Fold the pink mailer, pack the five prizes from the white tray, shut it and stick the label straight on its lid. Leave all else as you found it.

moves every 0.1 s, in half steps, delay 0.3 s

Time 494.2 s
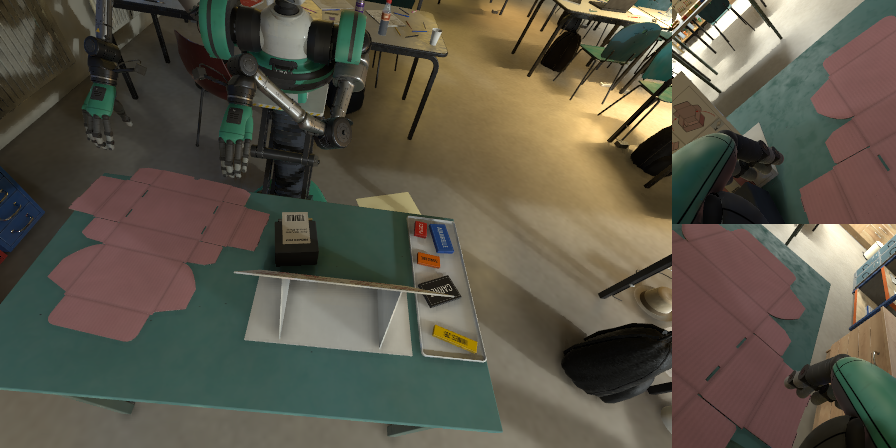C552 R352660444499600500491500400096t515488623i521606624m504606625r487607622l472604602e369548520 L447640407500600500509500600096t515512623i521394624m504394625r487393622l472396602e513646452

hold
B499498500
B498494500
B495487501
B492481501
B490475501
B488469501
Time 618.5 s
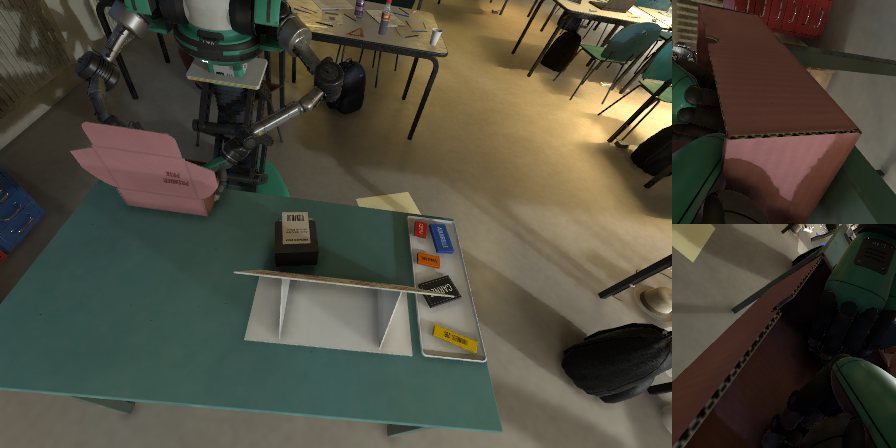C552 R385694420501596473600499500000t509541622i521543622m503551626r488551622l472553609e318646500 L421691417499578438600495493008t514464624i521442625m504441625r488440621l472441609e507627492

R488488479497512500500t500502500e490490497 L502512497
R493486472494506501500e498488493 L501508498
R494490468492502501500i499500500e505490489 L500502497r500502499
R495496459 L499502482t501492498m500501500
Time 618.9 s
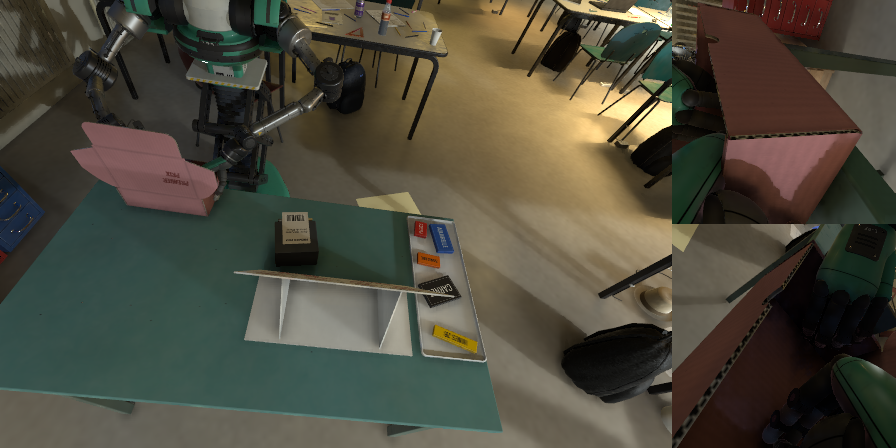C552 R383693419498596474600500492000t509542622i522548625m503552626r488551622l473553609e317646501 L421691417499578438600495492007t515464624i521442624m504442625r487444622l472443609e507627493

R494498454 L495502462
R494500451 L495504452i500503499
R497502450 L497504450t499491497m500501500
R498502462 L498504462
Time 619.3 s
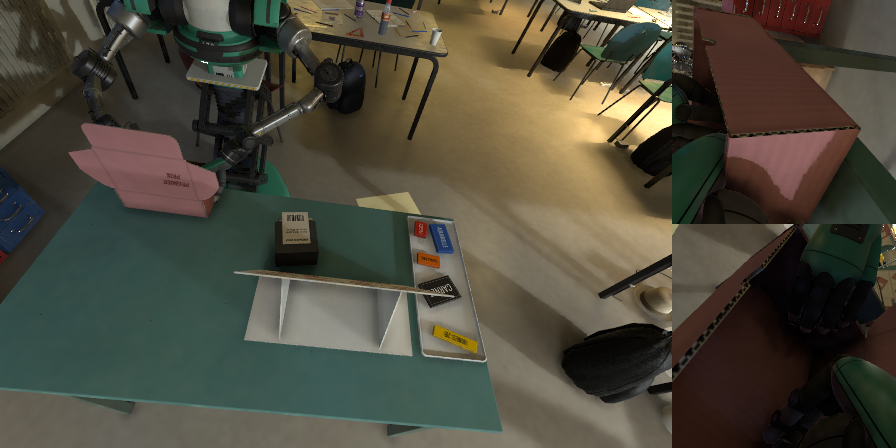C552 R381691411496595470599500489000t509542623i522549625m503552626r488551622l474553609e318644499 L421691414499577437600494492006t516464624i521442624m504443624r487445621l472443609e507627492

R500502473 L497504473
R499502487 L498504486
R499500494 L499504494
Rl499500500
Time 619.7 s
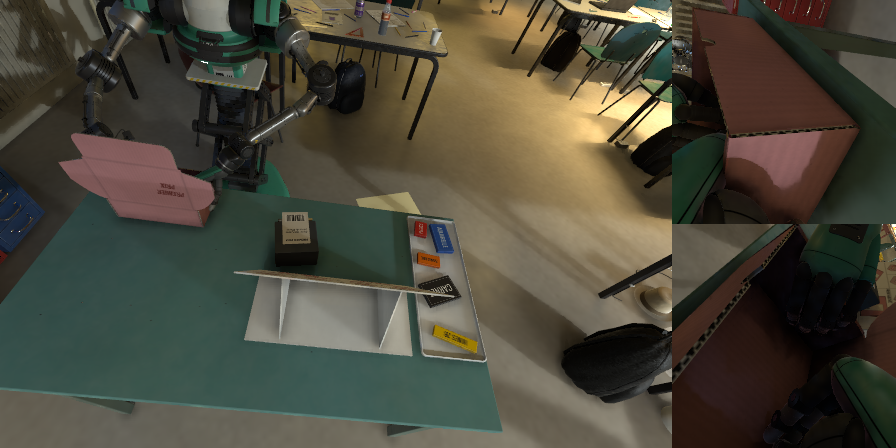C552 R380691402497595470599500489000t509542623i521549625m503552626r488551622l474553609e325641493 L420691405500577437600494492006t516464624i521443624m504443624r487445621l472443609e501627488

R500502500i499499500
Lt498491497
hold
hold
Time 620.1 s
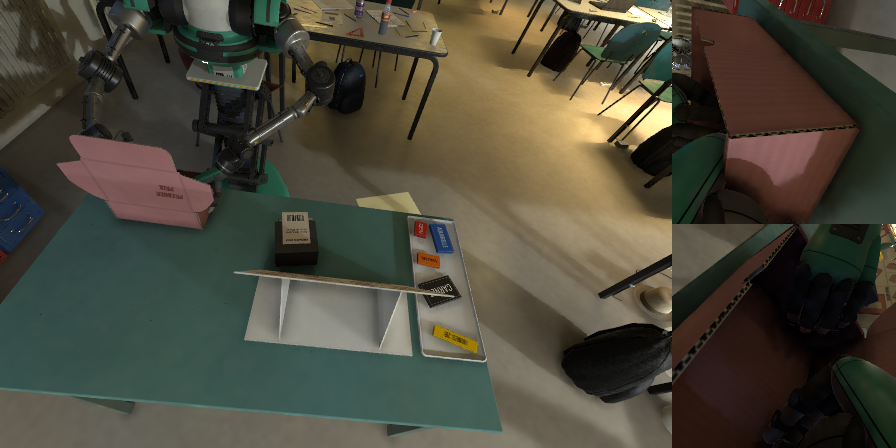C552 R380691401496595469599500489000t509542623i521549625m503552626r488551622l474553609e327640492 L420691404499577436600495492006t516464624i521443624m504443624r487445621l472443609e500627487

R499502502
hold
hold
Lt498491497r500501500
hold
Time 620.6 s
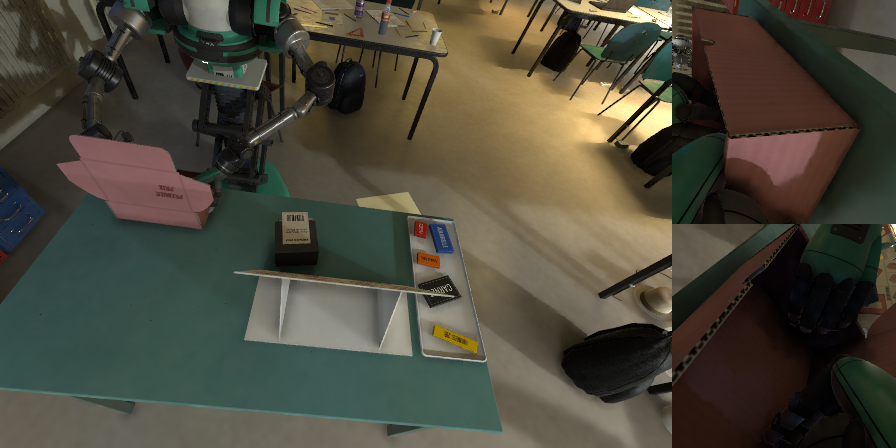C552 R380691401496595469599500489000t509542623i521548625m503552626r488551622l473553609e327640492 L420691404499577436600495492006t516464624i521443624m504443625r487445621l472443609e500627487

R499486509 Lt498487496i500505499m500502499
R498456530503500500500 Lt498486495r501502499
R492432541511500498500 L500502500497500500500t499493497i500503499m500501499r500501500
R484424535521500498500 Lt500500499i500500499m500500501r500501500
R472428522530500497500 Lt500501500m500499500r499500500
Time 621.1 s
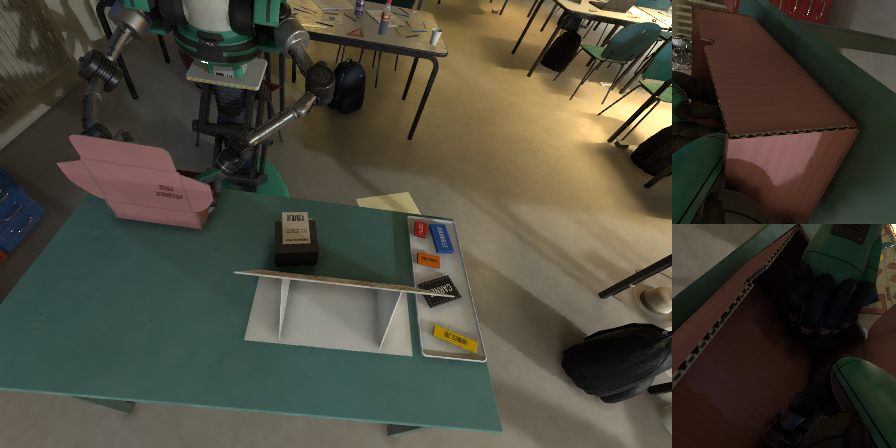C552 R380690402496595469599500489000t509542623i521548625m503552626r488551622l473553609e326640493 L420691404499577437600495492005t515463624i521443624m504443624r487444622l472443609e500627487

R462438515530500497500 Lt500501500i500499500r500499500l500499500
R445454512524500498500 L500502500i500499500l500498500
R424476509516500499500 Lt500501500i500498500m500498500r500498500l500497500
R426492506 L500502500t500505500i500495500m500494500r500494500l500494500
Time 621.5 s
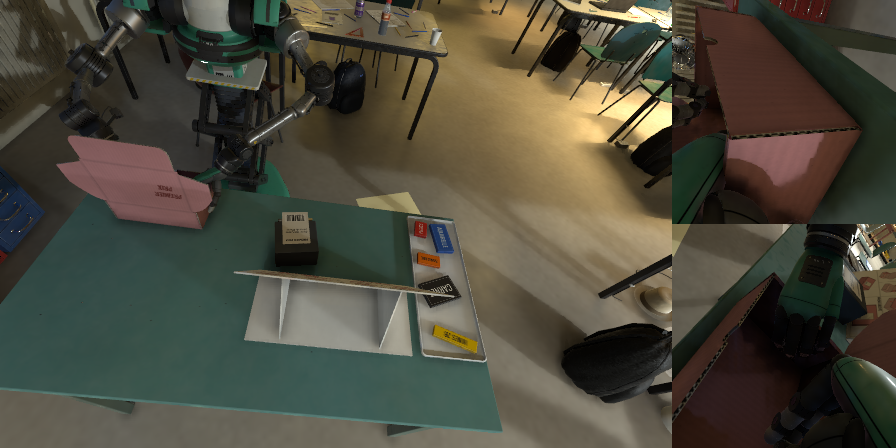C552 R377676409498598481599500489000t509542623i521548625m503552626r488551622l473553609e320636493 L419691404500577436600494493008t516465624i521442624m504443625r487444622l472443609e500627487

R458500504 Lt500509500i500491501m500491501r500489500l500493500
Re492492501 L501502498t500507500i500493501r501492500l500492500
Lr500494500l500493500
Ll500495500
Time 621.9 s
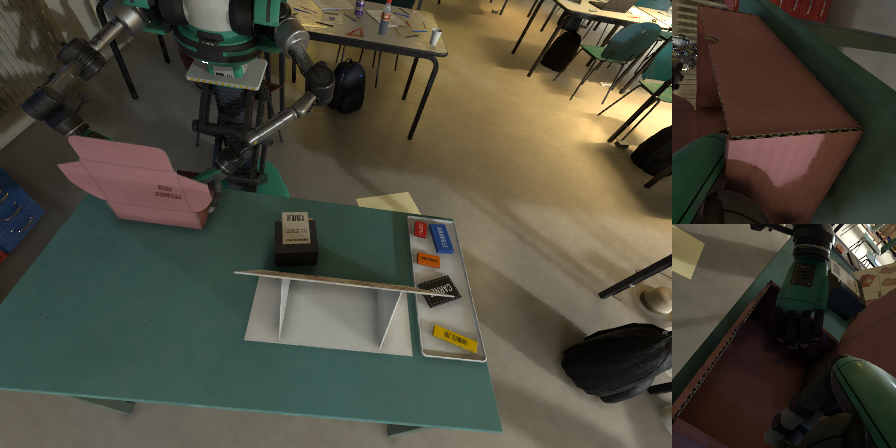C552 R365670412499600492599500489000t509542623i521548625m503552626r488551622l473553609e316632493 L419691404499577436600495493011t516467624i521441624m504441624r487442622l472441609e500627487

R500500500 Lm500499500
hold
hold
L500484500503500502500t500501500i500498500m500499500r500499500l500499500
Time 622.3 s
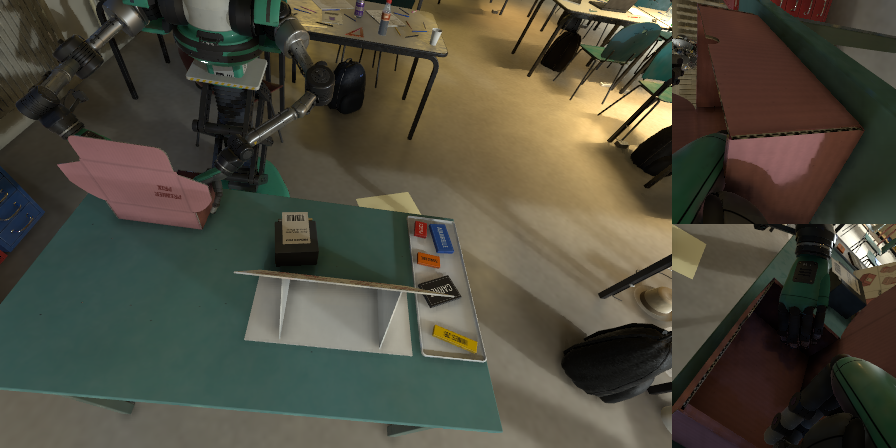C552 R362670412499600493599500489000t509542623i521548625m503552626r488551622l473553609e315631493 L419691403499577436600495492026t515474624i521433625m504433625r487432622l472431609e500627487

L501448498514500505500e505474494
L500414497521500505500t500502500i500498500m500498500r500498500l500498500
L500400497524500505500
L498418499521500505500
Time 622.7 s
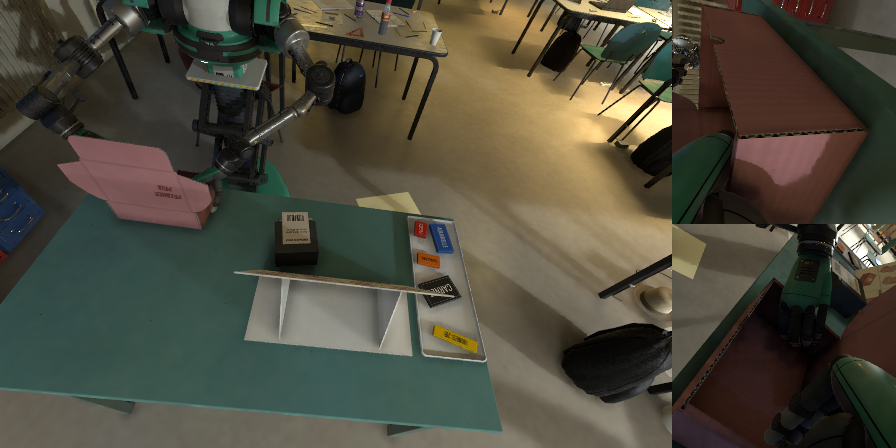C552 R362670412499600493599500489000t509542623i521548625m503552626r488551622l473553609e315631493 L419689403499578438600496492028t515475624i521432625m504432625r487431622l472429609e500627487

L498456499
hold
hold
hold
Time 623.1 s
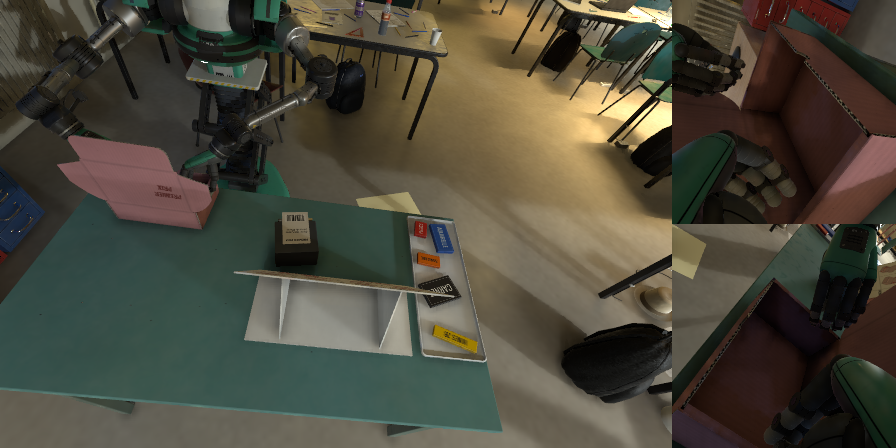C552 R362669412499600493599500489000t509542623i521548625m503552626r488551622l473553609e315631493 L419672403496586450600500492031t515476624i521431625m504430625r487429622l472428609e500620485

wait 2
R502498501 L502498501
R502496501
hold
R499498502
hold
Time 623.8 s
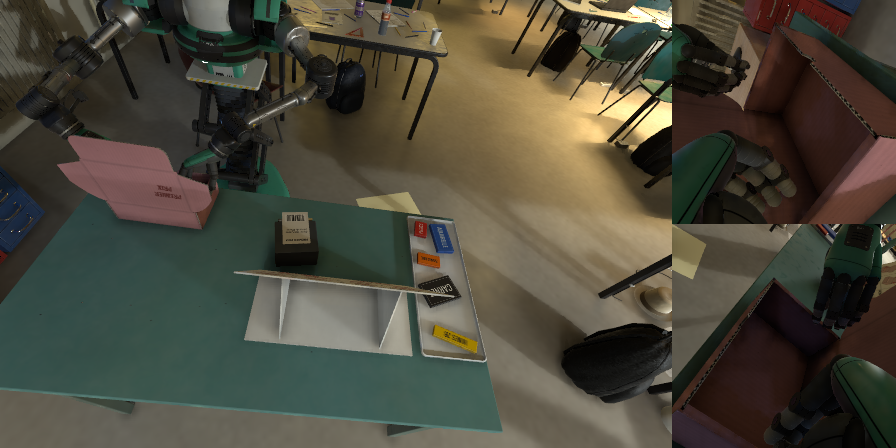C552 R362669412499600493599500489000t509542623i521548625m503552626r488551622l473553609e315631493 L419671403496586450600500492031t515476624i521431625m504430625r487429622l472428609e500619485

R497502500
R490512500
R481526499
R481532499
R490530500
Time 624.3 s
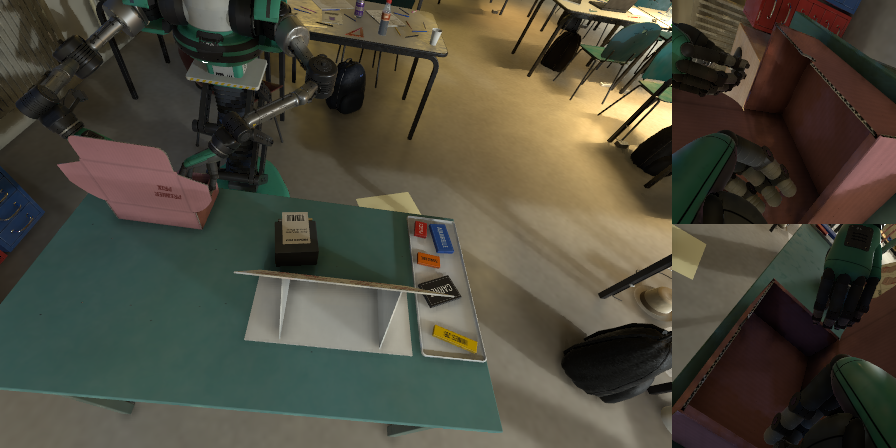C552 R362669412499600493599500489000t509542623i521548625m503552626r488551622l473553609e315631493 L419671403496586450600500492031t515476624i521431625m504430625r487429622l472428609e500619485

R497526500
R497532500
R496534499
hold
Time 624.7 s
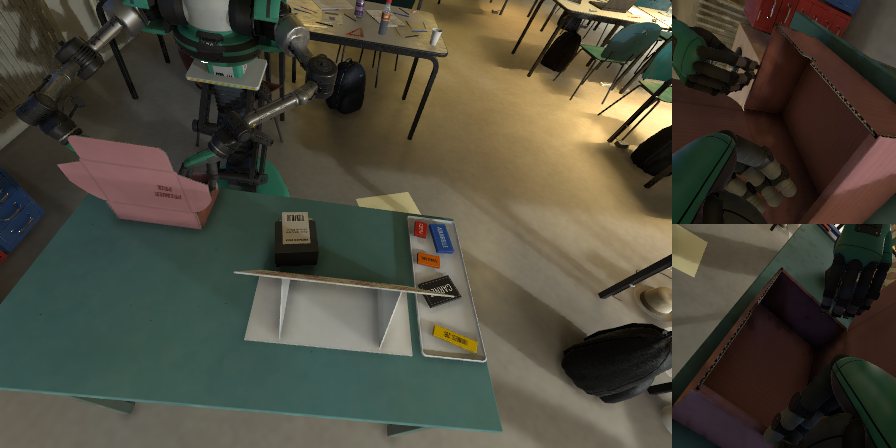C552 R359674412500600493599500489000t509542623i521548625m503551626r488551622l473553609e315633494 L419671403496586450600500492031t515476624i521431625m504430625r487429622l472428609e500619485

hold
R494508501t500503499 L503474500506494499500t500501500i500498500m500499500r500499500l500499500
R493484502i500503501 L508450506509486501500t500503500i500496500m500497500r500497500l500497500
R496472509502500501500t500500499i501506501m500501500r500502500l500501500 L515450513513476502500m500497500l500497500
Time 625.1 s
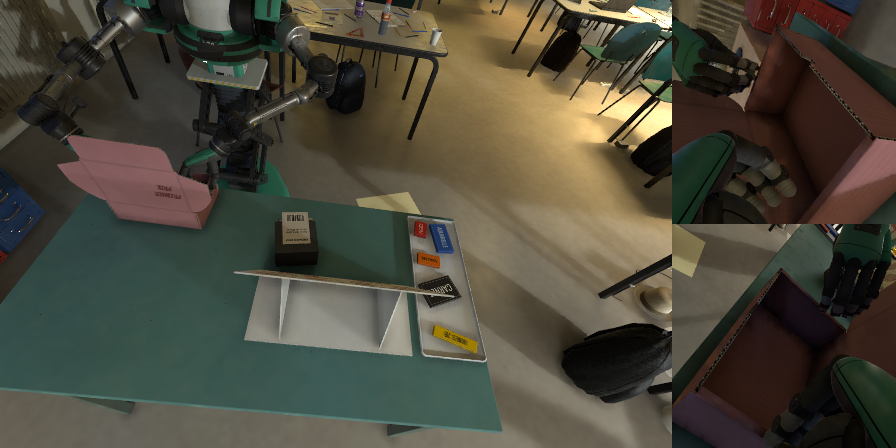C552 R360674412500600492599499489000t509540623i520546624m503550625r488551622l473553609e315633494 L420671404496586450600500492031t515476624i521431625m504430625r487429622l472428609e500619485

R499464519500502500500t500497500m500502500r500503500l500503500 L520468524518472503500t500503500m500497500r500497500l500497500e522468511
R500474527500504500500t500491501i500510501m500507500r500507500l500505500 L523476526519468504500t500504500i500497500m500497500r500497499l500497500
R497484528t500495501i500507501m500504500r500504500 L524480525519468504500l500497500
R497490528503504500500t501492501i500510500m501508500r500508500l499508500 L525484523519468504500t500505500i500496500m500496500r500496500l500496500
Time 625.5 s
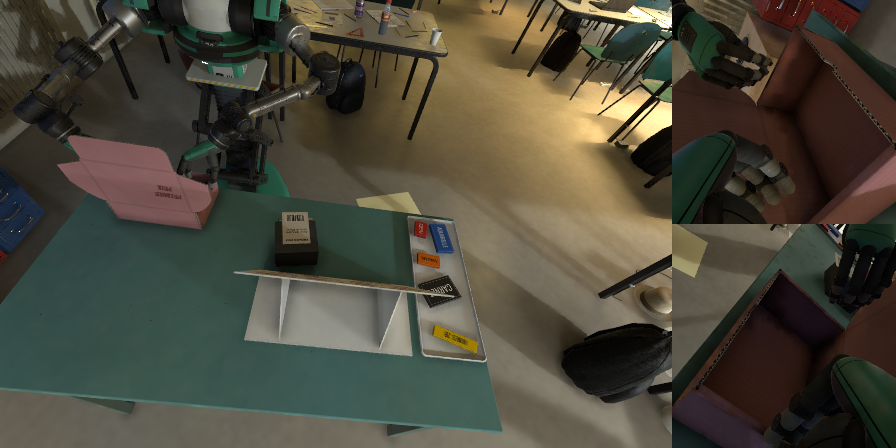C552 R358672412499600493599500489000t509541623i521548625m503552626r488551622l473553609e314632495 L421664405499589455600501501036t515478624i521427625m504428625r487427622l472425609e503616486

R496492526t502498501i500504500m501503500r500503500l500504500 L525484523520466503500t500503500
R497490528503504500500t503494501i500508500m501507500r500507500l500507500 L524482522519466504500t500504500i500496500m500495500r501495500l500496500
R497490528t503499500i500503499m500502499r500502500l500502500 L522484521518468506500m500498500r501498500l500498500
R496490529503504500500t502495500i500507500m500506500r500507500l500507500 L517488515514466505500t500504501i500496501m500496500r500496500l500496500
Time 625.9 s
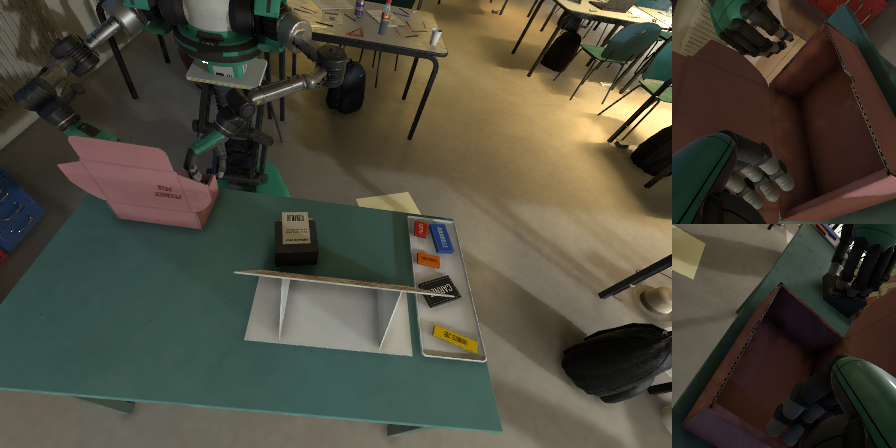C552 R358668418499600494599500486008t509534623i521556626m503558626r488558622l472559609e309633498 L427660411506595468597503524043t515482624i521424625m504424625r487424621l473421609e507611489

R497492528503504500500t501499500i500502500m500501500r500502500l500502500 L511494508506464505500m500498500r500498500l500498500
R497492528501504498500t501494500i500506500m500506500r500506500l500507500e477496521 L508498503504462505500t500504500i499496500m500496500r500496500l500496500
R497490528501504498500t501498500i500502500m500502500r500502500l500502500e477494521 L508500503504462505500t500502500i499498500m500498500r500498500l500498500
R496490529t501494500i500507500m500507500r500506500l500506500 L506498502504462505500t500504500i500496500m500496500r500496500
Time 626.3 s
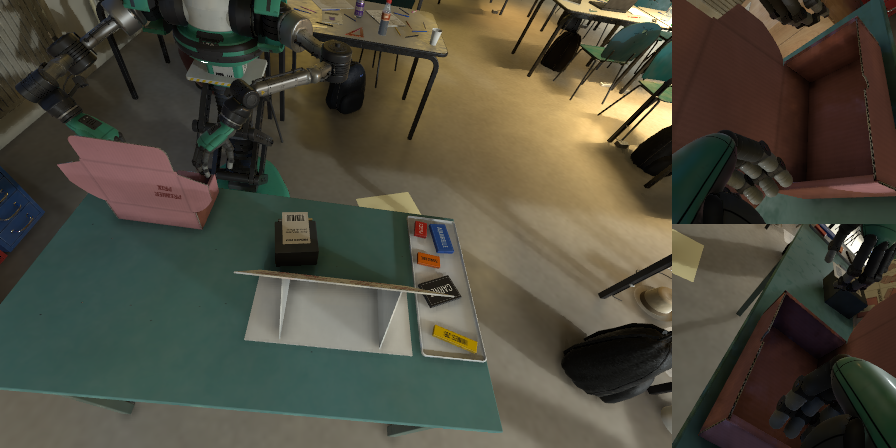C552 R357666424499600495599500484019t513530624i521563625m504563625r488564622l472565609e304634502 L431657416509598482588501548052t515487624i522420625m504420625r488419622l473417609e510609492

R496492529503504500500t501498500i500502500m500502500r500502500l500502500 L508500503502462504500i500498500l500498500
R497490528503504500500t501494500i500506500m500506500r500506500l500506500 L508498503501462506500t500504500i500496500m500495500r500495500l500496499
R497490528503504500500t501498500i500502500m500502500r500502500l500502500 L508498503501464506500l501499500e502494501
R498492530t501494500i500507500m500506500r500506500l500506500 L508498503504464505500t500504500i500496500m500496500r500496500l500498499
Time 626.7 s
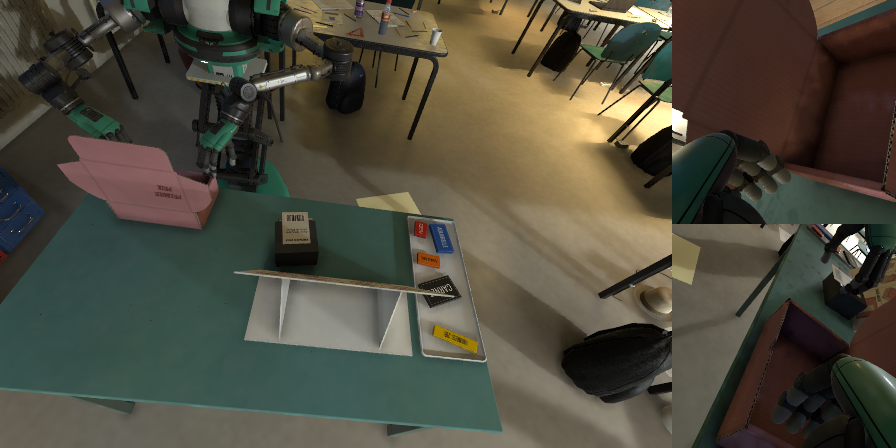C552 R357664430499600496598500481028t514525624i521568625m504568626r488569622l473571609e300633507 L433657416509599487572503570060t515491625i521415626m504416625r488416622l473414609e512608493

R498492530503504500500t500498500i500502500m500502500r500502500l500502500 L508498503504462505500t500504500i500497500m500497500r500497500l500498500
R497490528t500493500i500506500m500506500r500507500l500506500 L508498503504462505500t500504500i500496500m500497500r500497500l500496499
R496490526503504500500t500498500i500501500m500502500r500502500l500502500 L508498503501462506500t500504500i500496500m500496500r500497500l500497499
R496490529t500493500i500506500m500506500r500506500l500506500 L506498502501462506500t500504500r500497500l500496498
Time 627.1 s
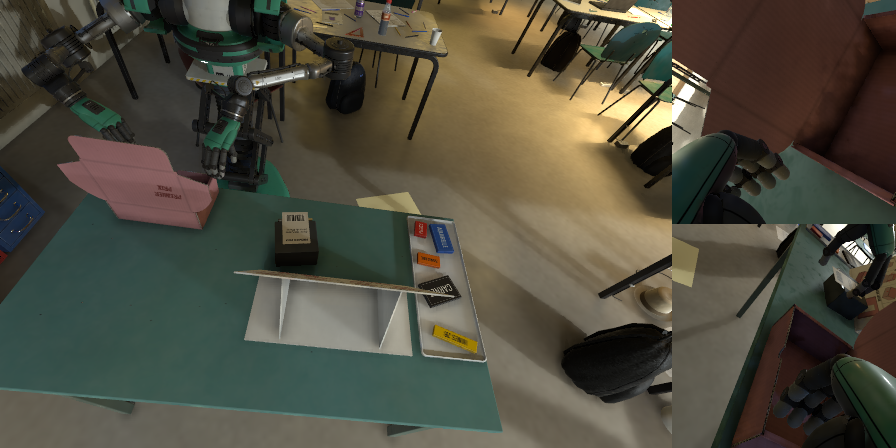C552 R356662436499600497598500478038t515520624i521574626m504574626r488574622l473576609e296633511 L435657417508599491550504586068t515495625i521411626m504411625r488410622l473411609e512607493

R496490529502504501500t500498500i500502500m500502500r500501500l500501500 L508498503502462504500t500504500i500497500m500496500r500496500l499496498
R497492528t500493500i500507500m500506500r500506500l500505500 L508498503504464505500i500497500
R497492528501504498500t500498500i500502500m500501500r500502500l500501500 L508498503504464505500t500503500i500496500m500496500r500496500l499494497e490494490
R499490529501504498500t500494500i500506500m500506500r500507500l500506499 L508498503504462505500
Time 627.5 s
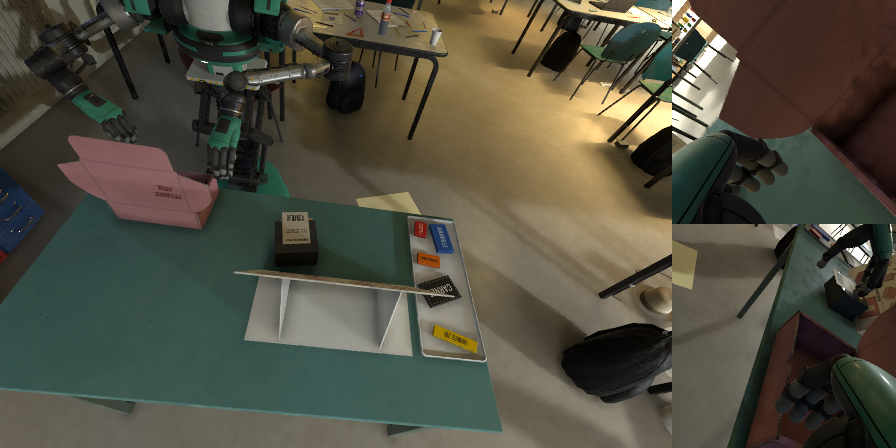C552 R356660442500600499597500476048t515515624i521578626m504579626r487579622l473582610e292632515 L436657418506600494524504597078t515500625i521407626m504407625r488407622l473408608e511608492

R497490528503504500500t500495500m500505500 L508498503502462504500t500504500i500497500m500496500r500496500l499494497
R497494518i500504500 L508498503502462504500l499494497
Rl500501500 L509498501502466504500
Rl500501500 L506500502502478504500
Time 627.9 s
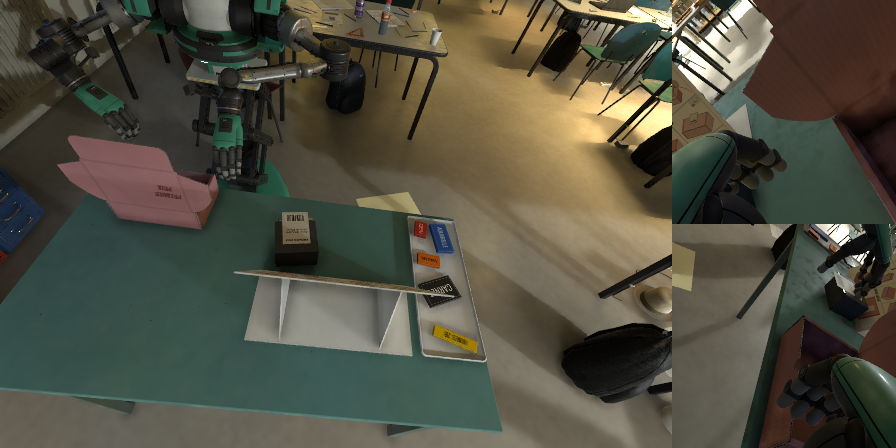C552 R355658447500600499596500473059t515510624i521584626m504583626r487584622l473586609e289631520 L438656418503600498497502600087t515504625i521402626m504402625r487402622l473406607e509607490

hold
hold
L500498500
hold
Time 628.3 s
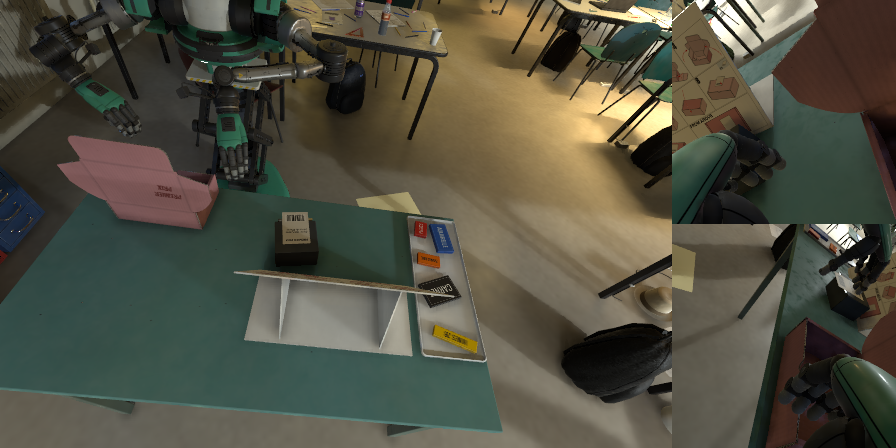C552 R355658450500600500596500472067t515506624i521588626m504587626r487588622l473590609e288630522 L439656419500600500474500597092t515507625i521400626m504400626r487400622l473403606e507608488

B501503500
B503508501
B505515501
L504502498500500500500 B507521502
B509527502
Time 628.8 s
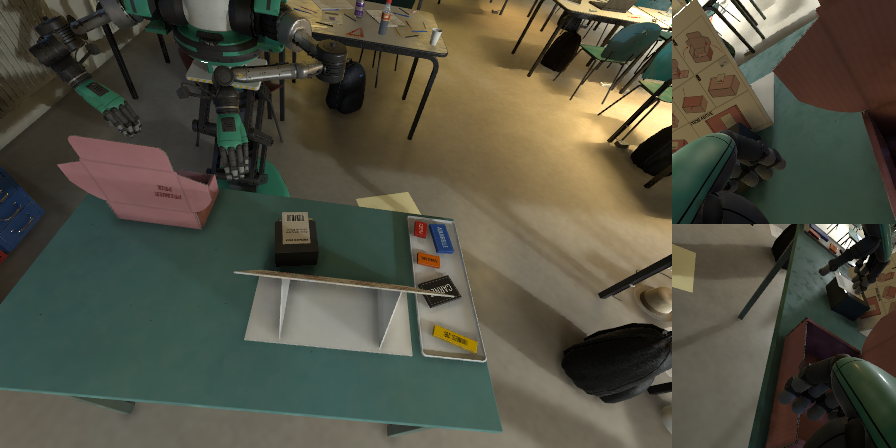C552 R355658450500600500596500472067t515506624i521588626m504588626r487588622l473590609e288630521 L439656419500600500474500597092t515507625i521400626m504400626r487400622l473403606e507608488

B511533503
B513539503
B515544504
B517548504
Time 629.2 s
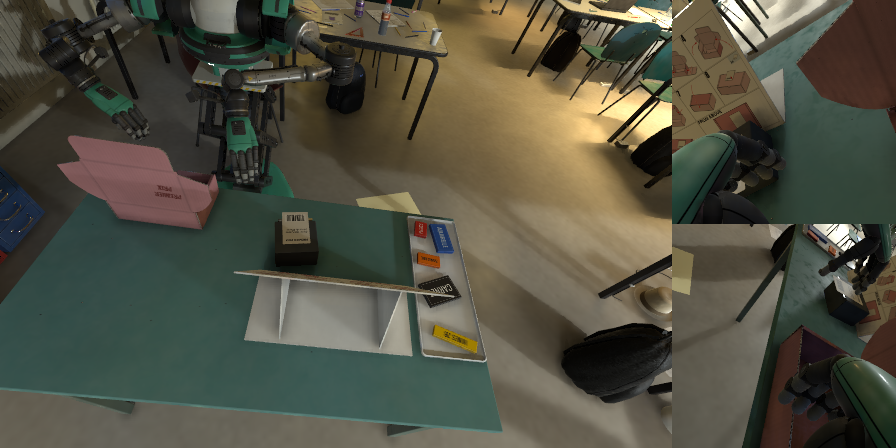C552 R363658446500600500596500473067t515506624i521588626m504588626r487588622l473590609e297630517 L448656416500600500473500596092t515507625i521400626m504400626r487400622l473403606e515608485

B518553504
L503500500 B519557504
B521561505
B522564506
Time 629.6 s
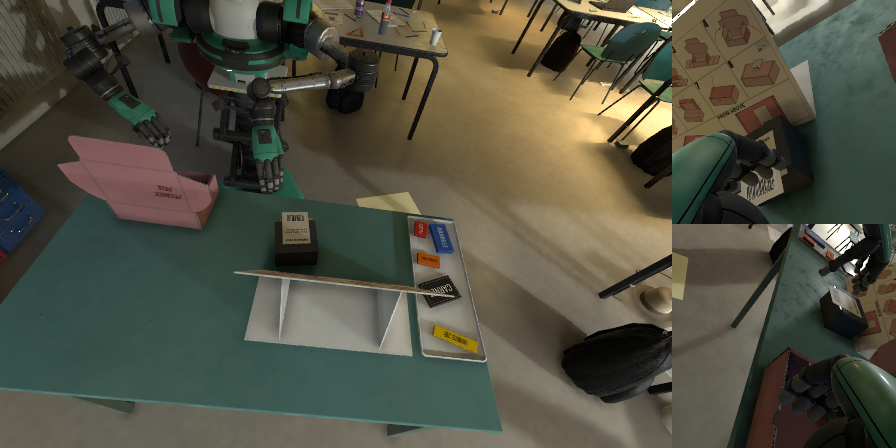C552 R382658438500600500596500474067t515506624i521588626m504588626r487588622l473590609e314630509 L467656409500600500472500596092t515507625i521400626m504400626r487400622l473403606e533608479

B522567506
B523569505
B524571505
B525572506
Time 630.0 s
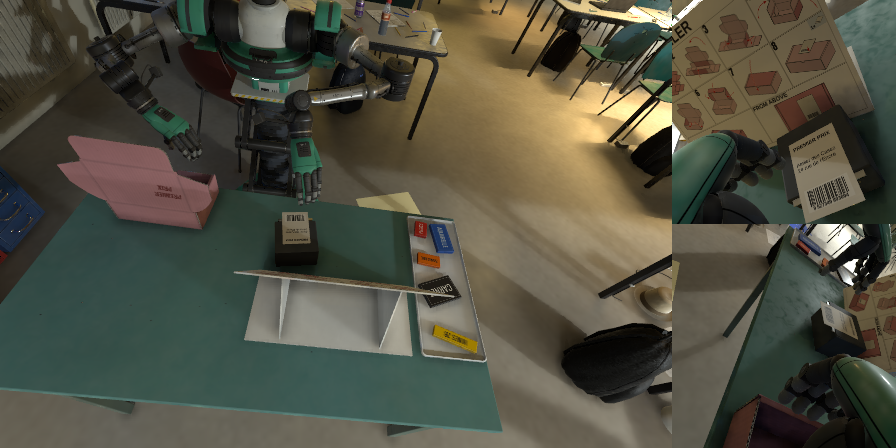C552 R408658428500600500597500475067t515506624i521588626m504588626r487588622l473590609e340630498 L494656400500600500471500596092t515507625i521400626m504400626r487400622l473403606e559608471

B524573506
B524573506
B524572506
B524570506
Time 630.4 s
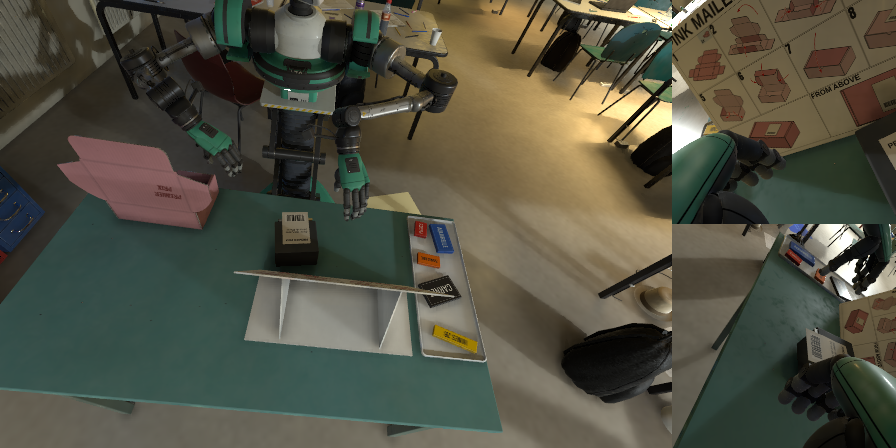C552 R439658416500600500597500477067t515506624i521588626m504588626r487588622l473590609e369630485 L525656389500600500470500595092t515507625i521400626m504400626r487400622l473403606e589608462

B523569506
B523567506
B522564505
B520560505
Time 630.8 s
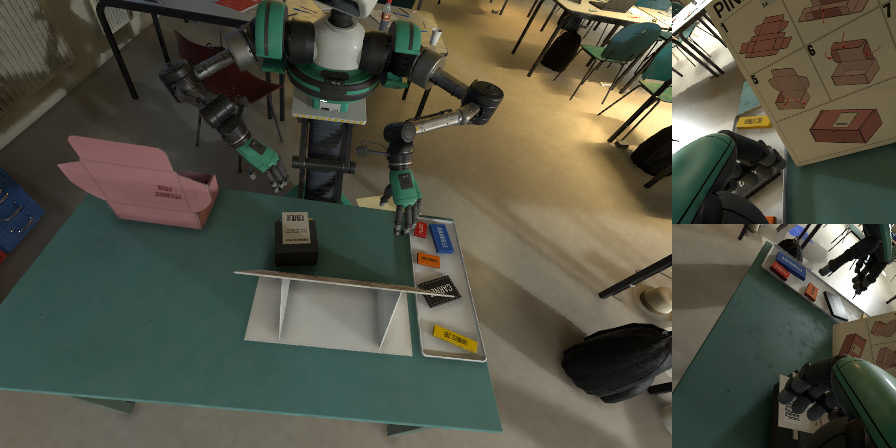C552 R471658405500600500598500478067t515506624i521588626m504588626r487588622l473590609e400630472 L558656379500600500468500595092t515507625i521400626m504400626r487400622l473402606e620608453

B519557505
B518553504
B516548503
B514543503
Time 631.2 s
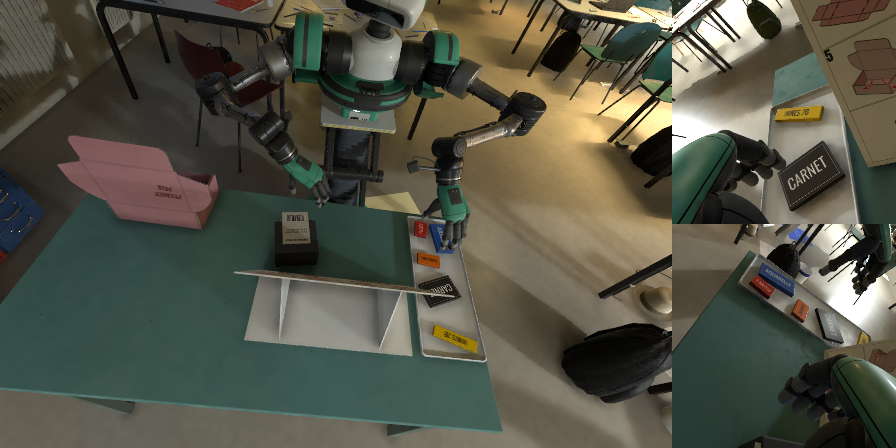C552 R500658395499600500598501480067t515506624i521588626m504588626r487588622l473590609e428630461 L587656371500600500466500594092t515507625i521400626m504400626r487400622l473402606e648608445

B513537504
B511532503
B509526502
B507520501
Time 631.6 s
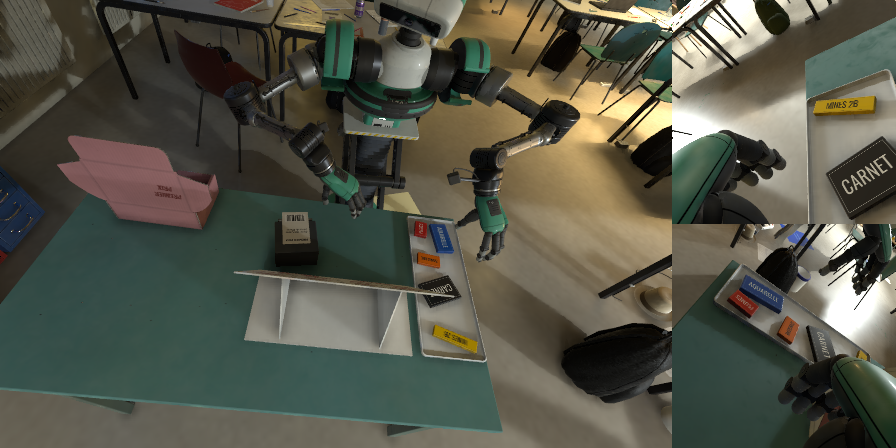C552 R522658388499600500598501481067t515506624i521588626m504588626r487588622l473590609e449630454 L609656365500600500465500594092t515507625i521400626m504400626r487400622l473402606e669608440

B505514501
B503508501
hold
hold
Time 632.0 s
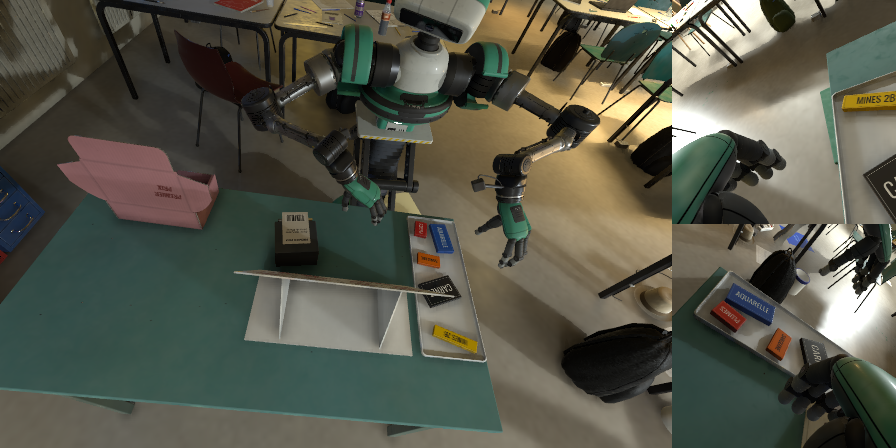C552 R534658384499600500598501482067t515506624i521588626m504588626r487588622l473590609e461630449 L622656361500600500465500594092t515507625i521400626m504400626r487400622l473402606e681608437

hold
hold
hold
L463516486
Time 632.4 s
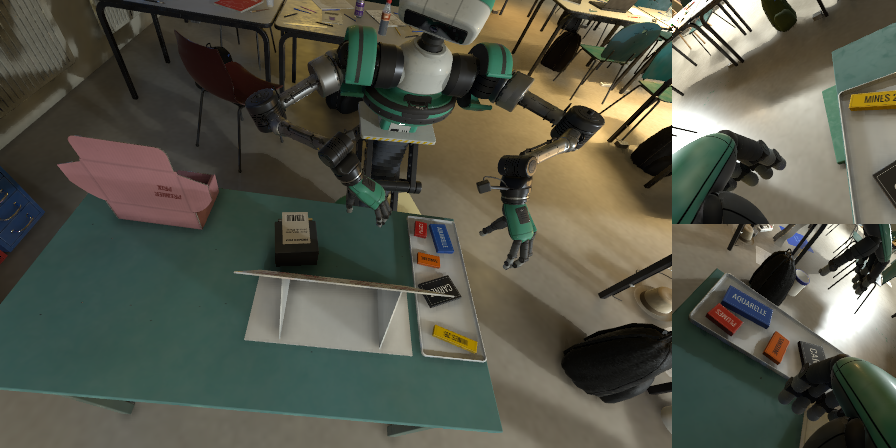C552 R536658383500600500598500482067t515506624i521588626m504588626r487588622l473590609e463630448 L623656361500600500465500594092t515507625i521400626m504400626r487400622l473402605e683608437

L424530475
L403540467501502498500
L406540466e422516448
L416542466e423514456
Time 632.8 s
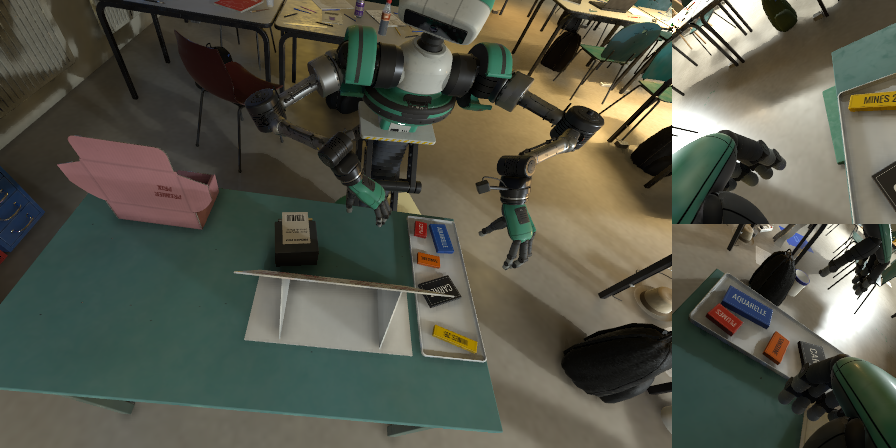C552 R536657383500600500598500482067t515506624i521588626m504588626r487588622l473590609e463630448 L621657360500600499464500593092t515507625i521400626m504400625r487399622l473401605e682608435

L432544465
L456554458
L479558457499502502500
L494542471
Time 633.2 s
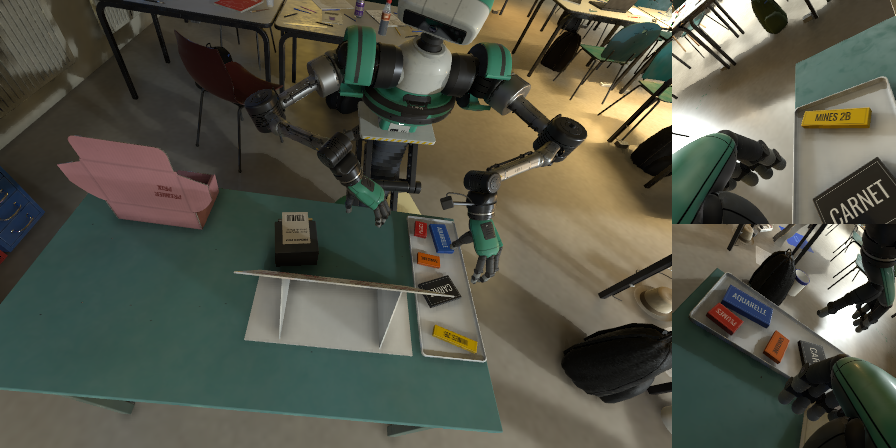C552 R536658383500600500598500482067t515506624i521588626m504588626r487588622l473590609e463630448 L602666353500600501465500594092t515507625i521400626m504400625r487399622l472401605e665612423

hold
hold
hold
hold
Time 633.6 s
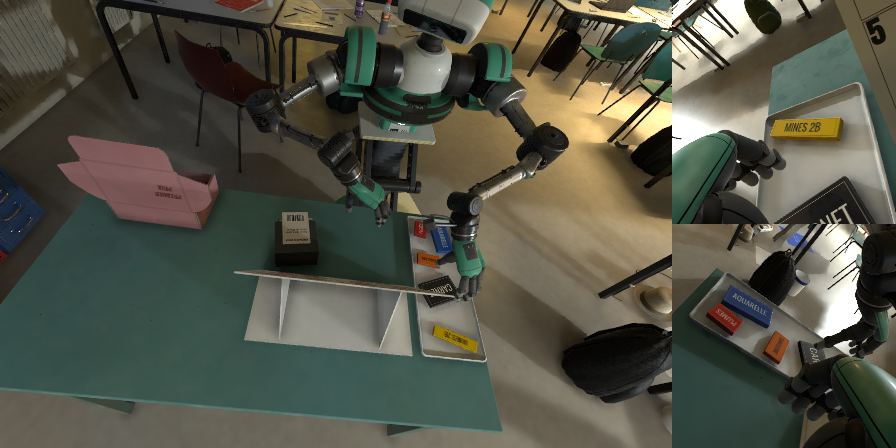C552 R536658383500600500598500482067t515506624i521588626m504588626r487588622l473590609e463630448 L596676346500600501466499594092t515507625i521400626m504400625r487399622l472401605e655617420

L497530500
L497560500
L499568502e489524502
L499554502
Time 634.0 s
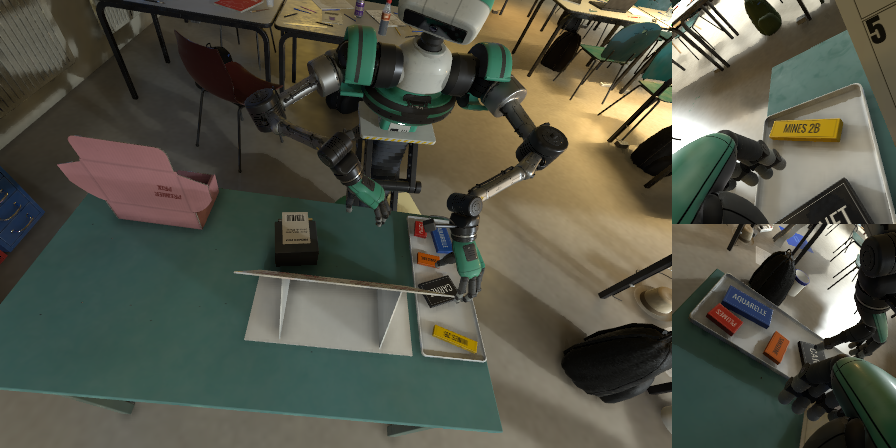C552 R536658383500600500598500482067t515506624i521588626m504588626r487588622l473590609e463630448 L596676345500600500466500594092t515507625i521400626m504400625r487399622l472401605e655617420

L499540502
L500532503
L500516500
hold
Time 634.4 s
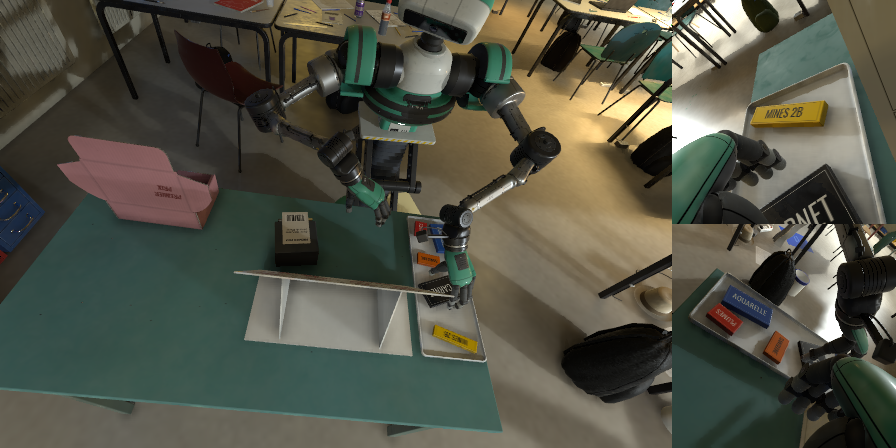C552 R536658383500600500598500482067t515506624i521588626m504588626r487588622l473590609e463630448 L595687345500600501466499594092t515507625i521400626m504400625r487399622l472401605e653622420

hold
hold
Lt500496500i500504500m501506500r500505500l500505502
Lt500490500i500510500m501511500r500511500l500510504
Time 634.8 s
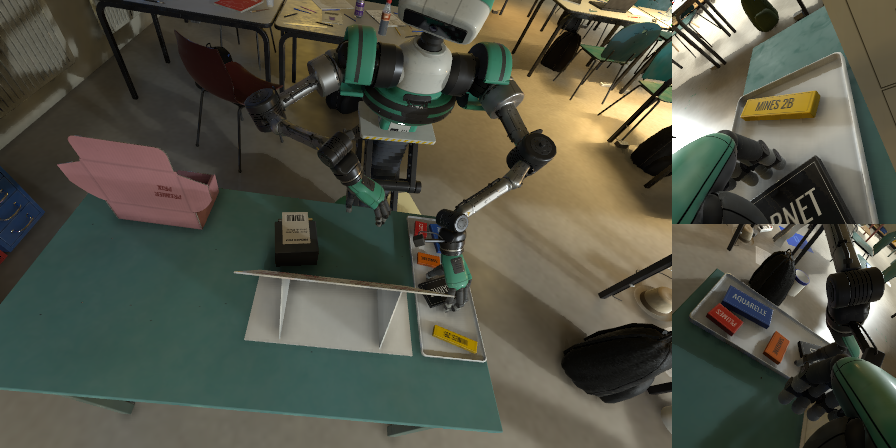C552 R536658383500600500598500482067t515506624i521588626m504588626r487588622l473590609e463630448 L595692345500600500466500594092t515507625i521400626m503400625r487399622l472401605e652624421

Lt500490499i500510499m500512500r500511500l500512503
Lt500491499i500509499m500512500r500511500l499506501
Lt500490500i500509500m500511501r500504500l499501499
Lt500493501i500502501m500500501r500500499l499496498
Lt500484501i500504501m501500500r500501500
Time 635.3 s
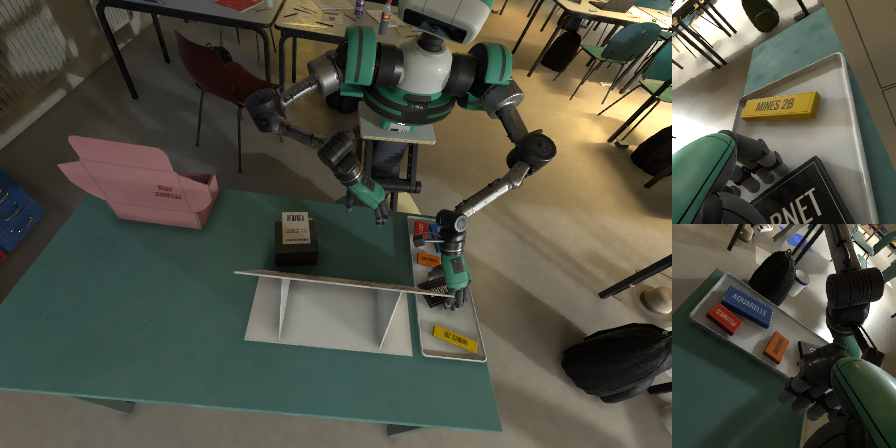C552 R536658383500600500598500482067t515506624i521588626m504588626r487588622l473590609e463630448 L595692345500600500466500594074t515498625i521410626m504408625r488409622l473413610e652624421

Lt501477499i500508500m500502499r500502500
L502496501t500479499i500510500r500503500
L503484500i500512500m500506500l499498499
L501454498l499498499
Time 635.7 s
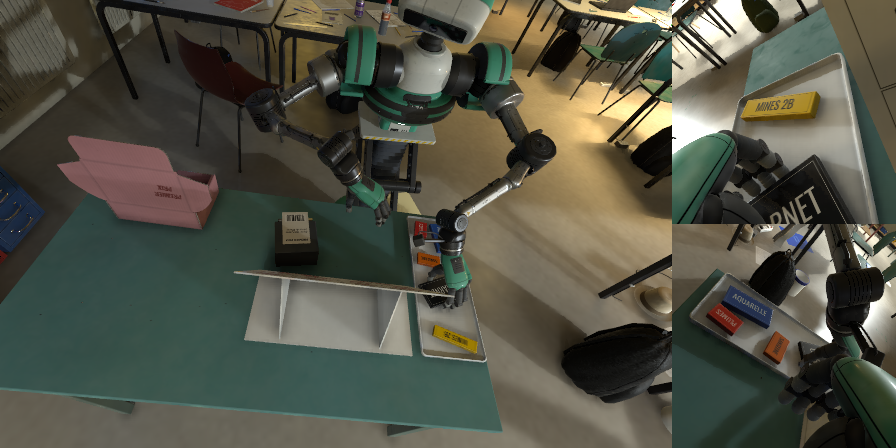C552 R536658383500600500598500482067t515506624i521588626m504588626r487588622l473590609e463630448 L595692345500600500466500594070t515496625i521411626m504411625r487411621l473417611e652624421

L498416499l499497498
L499414502e512460494
L499452502
hold
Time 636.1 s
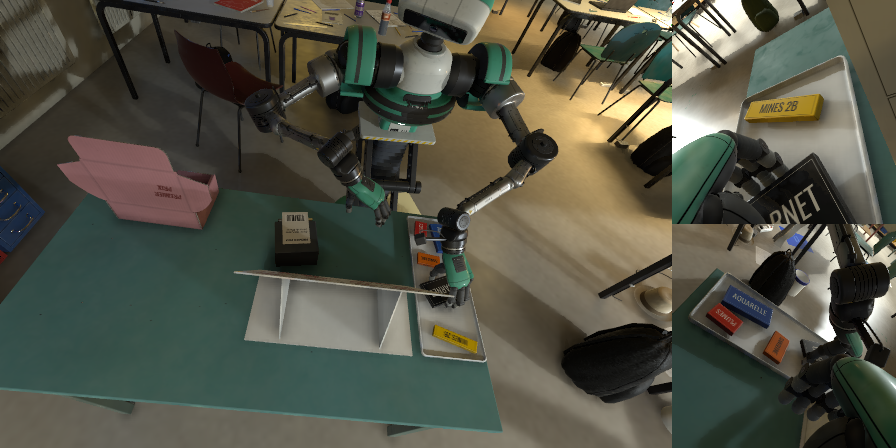C552 R536658383500600500598500482067t515506624i521588626m504588626r487588622l473590609e463630448 L595689345500600500466500594069t516495625i521411626m504411625r487411621l473417611e653623421

hold
hold
hold
L504460525500502500500
